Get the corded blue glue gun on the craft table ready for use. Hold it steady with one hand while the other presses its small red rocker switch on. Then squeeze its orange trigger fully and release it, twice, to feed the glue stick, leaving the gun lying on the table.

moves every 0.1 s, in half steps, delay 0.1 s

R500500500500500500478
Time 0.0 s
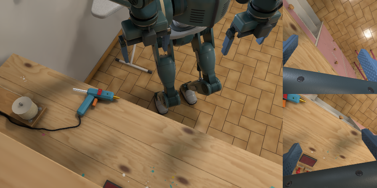C561 R495636359499600500595501533110e450610411 L571640367500600500595500533110e615603424

R487512503500504500500
R469528506500512500500
R446546509500520500500
R429560512500526500500e448548535
R421568515500528500500e451544551
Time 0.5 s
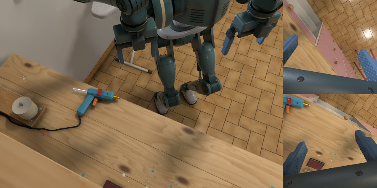C561 R487644360500600500597500522088e445615413 L571640367500600500595500533110e615603424

R422570517500530500500e457540556
R421570515500530500500e467532558
R421570515500530500500e476520564
R419570517500530500500e480520563
R419570517501530502500e484522555
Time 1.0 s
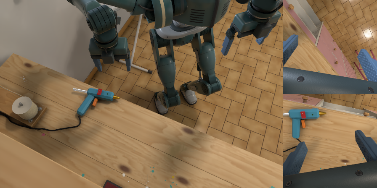C561 R466663364500600499600500495088e434626428 L571640367500600500595500533110e615603424

R419570517501530502500e489516551
R419570517501530502500e495508549
R419570517500530500500e495512542
R421570515500530500500e496514534
R434568513500526500500
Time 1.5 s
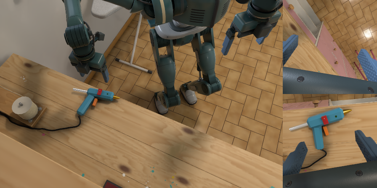C561 R445682368501600500595499468088e431630442 L571640367500600500595500533110e615603424

R450566511501518502500
R469556506501510502500
R487546503
R498528501
hold
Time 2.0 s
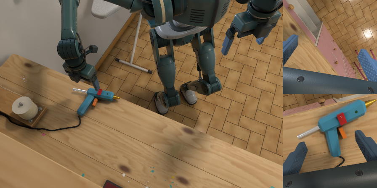C561 R435697370500600500591500458088e430632445 L571640367500600500595500533110e615603424

R502502499
hold
R500500500500502500478
R495502491
R489506479500500500500
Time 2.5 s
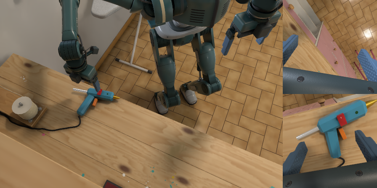C561 R435698370500600500590500457084e430632445 L571640367500600500595500533110e615603424

R481514462
R472518448
R469522440
R470526442498498501500
R477538454
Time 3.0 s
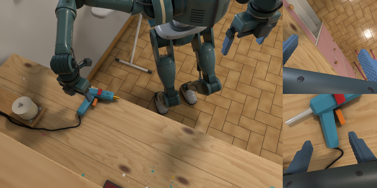C561 R429702358500600500590500457066e428637435 L571640367500600500595500533110e615603424

R485554471
R492560486
R496552495
R500538500
R501526502
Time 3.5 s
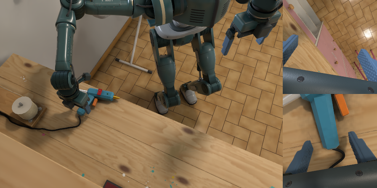C561 R426716352500600500591500458066e428643427 L571640367500600500595500533110e615603424

R500516500
hold
hold
R500500500500500500460
R500500500500500500460
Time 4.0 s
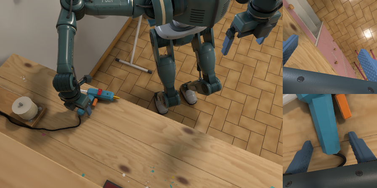C561 R426718353500600500591500458066e428644426 L571640367500600500595500533110e615603424

R500500500500500500460
R500500500500500500467
hold
hold
hold
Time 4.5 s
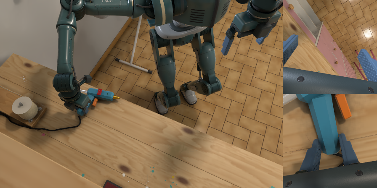C561 R426718353500600500591500458032e428644426 L571640367500600500595500533110e615603424

hold
hold
R500500500500500500490
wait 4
R512500493 L484516495499486508460
R525500486 L466534488498470517460e515514486
R539500478 L451548482498460524460e523526477
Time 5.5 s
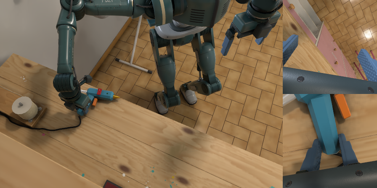C561 R427718352499600500591500458031e428644425 L569642367498600500593502536109e616603424

R549500472 L444554480498454530460e528532474
R562500465 L441556480499452531460e524530476
R571500461 L444554480502452532460
R574500458 L443554478504452532460e516528478
R575500460 L443554478507452532460e516536475
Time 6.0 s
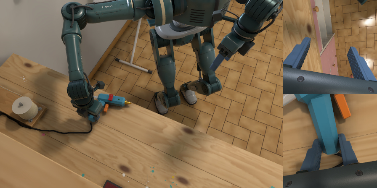C561 R441718344499600500591501458031e428651418 L555656361474596493567523570064e621610418

R577500459 L441554480510454533460
R575500457502498499500 L443554481511456534460
R575500457 L444554480514456535463
R574502458 L446554479517458538500
R574502458 L443554478518460537500
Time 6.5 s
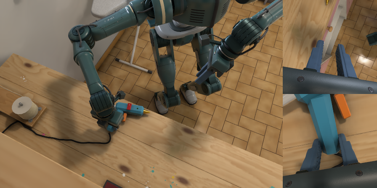C561 R461718333499600500591500458031e434666403 L539670356451586486523529593019e623619412

R573502461 L443552478521460537500
R566502464 L443552478524462537500e494556472
R555502470 L449550479524466537500
R543502477 L455542481520472533500
R529502485 L465534487514478525500
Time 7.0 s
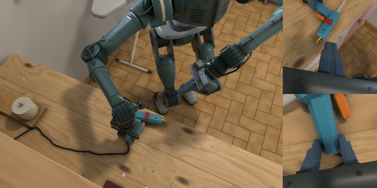C561 R479718323499600499591500458031e446676389 L524684350430569480482510598000e622633405

R517502492 L480518493508486514500
hold
hold
hold
L489510496498500501500
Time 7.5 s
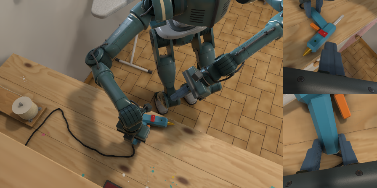C561 R483718321499600499591500458031e449677386 L519689348425561477470500595000e620637403

L475518491498500504500
L465528487498502507500
L457532483498500507500
L453536481496500508500
L451534482496500508500
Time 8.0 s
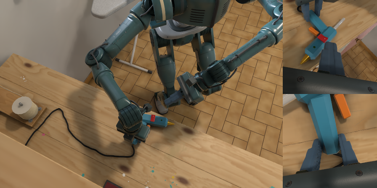C561 R483718321499600499591500458031e449677386 L512694345422558476471500596000e615645401

L459532483498500507500
L466528488499500506500
L475524491
L482520493498500501500
L492518496
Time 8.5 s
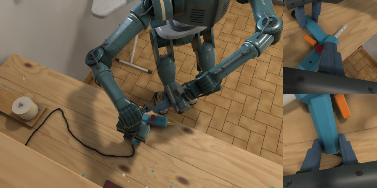C561 R483718321499600499591500458031e449677386 L502703342419554476471500596000e605657400

L497520500
L500518500
L500518500
L500516500
L500514500
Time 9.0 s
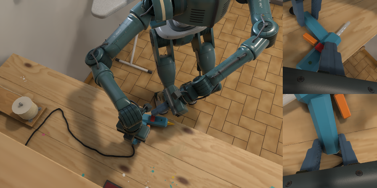C561 R483718321499600499591500458031e449677386 L501708341419553475471500596000e603661400

hold
L499502498
L499492498
L500480500
R500502500 L506468501
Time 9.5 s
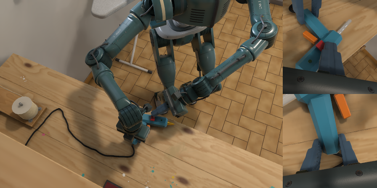C561 R483718321499600499591500458031e449677386 L501708341419553475471500596000e603661400

L511466501
L510478503
hold
hold
L499500498
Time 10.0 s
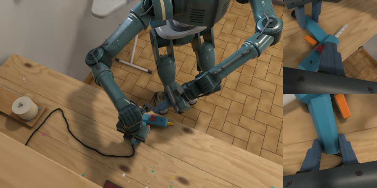C561 R483718321499600499591500458031e449677386 L503703342419553475471500596000e606657399

R500502500502500499540 L502498499
R500502500502500499540 L514490505
R500502500502500499540 L533480510500500500540
L552468515500500500540
L563458520500500500540
L567456521500500500540
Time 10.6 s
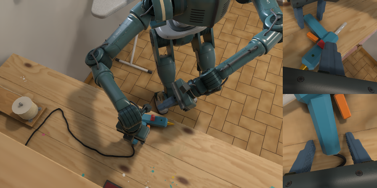C561 R483719321500600500591500458061e449677386 L509698344419553475471500596000e613653400

L567456521501500502540
L569454520501500502540
L567454521500500500540
R505500506500498500500 L560460519502500499540
R510500513 L549468515502500499540
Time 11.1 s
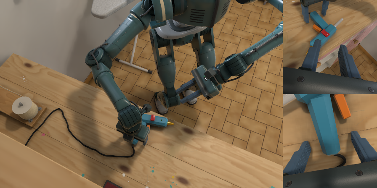C561 R483718321500600500591500458074e449677387 L529685350419553474470501595042e636641406

R515500519500496500500 L537476512500502500540
R518500524500494500500 L526482508500502500540
R522502526502494499500 L514492505500500500540
R521502524502494499500 L504498502500500500537
R516502521502494499500
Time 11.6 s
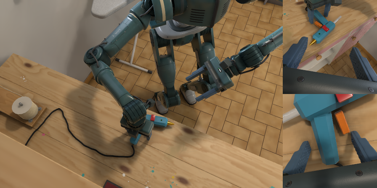C561 R488719326500600500592500462074e447677388 L536680352419553474470500595082e642639409

R511500514
R506500508500498500500
hold
hold
R500500500500500500463
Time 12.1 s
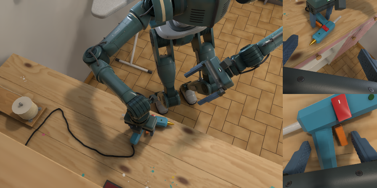C561 R490719329501600500594500465074e446677389 L536680352419553475470500596110e642639409

hold
hold
hold
hold
hold
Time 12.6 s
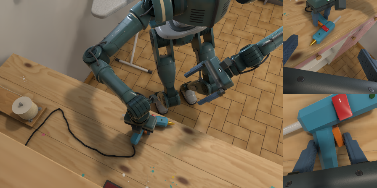C561 R490719329501600500594500465048e446677389 L536680352419553475470500596110e642639409

hold
hold
R502500499500500500516
hold
hold
hold
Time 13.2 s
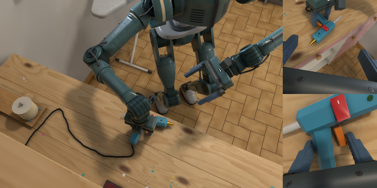C561 R490719329500600500594500465063e446677389 L536680352419553475470500596110e642639409

R498500501500500500473
hold
R500500500
hold
hold
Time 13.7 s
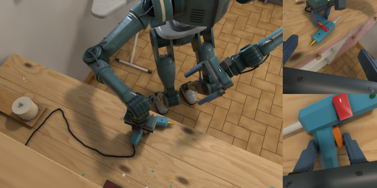C561 R490719329501600501594500465048e446677389 L536680352419553475470500596110e642639409

hold
hold
hold
R500500500500500500522
hold
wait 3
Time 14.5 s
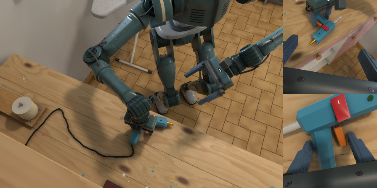C561 R490719329500600501594500465067e446677389 L536680352419553475470500596110e642639409

hold
R500490500
R500472500
R500448500
R500426500e503470488
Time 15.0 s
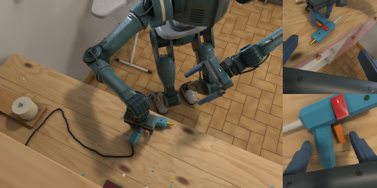C561 R490715329501600500594500465069e446677389 L536680352419553475470500596110e642639409

R500414500500500500524e502454486
R500410500e503444485
R500420500502500499500e503454490
R498434501e504464492
R500456500e504476495
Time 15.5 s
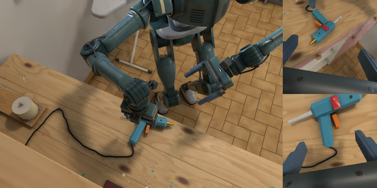C561 R490693329501600501594499465092e447666385 L536680352419553475470500596110e642639409

R500480500
hold
hold
hold
hold
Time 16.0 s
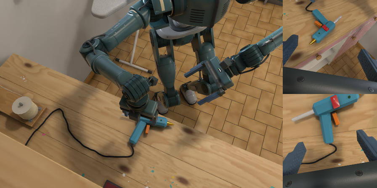C561 R490689329501600501594500465093e448662385 L536680352419553475470500596110e642639409

hold
hold
hold
hold
hold
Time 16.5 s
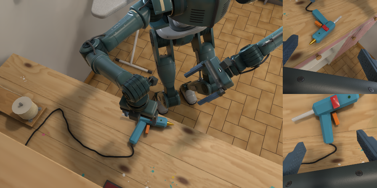C561 R490689329501600501594500465093e448662385 L536680352419553475470500596110e642639409

done
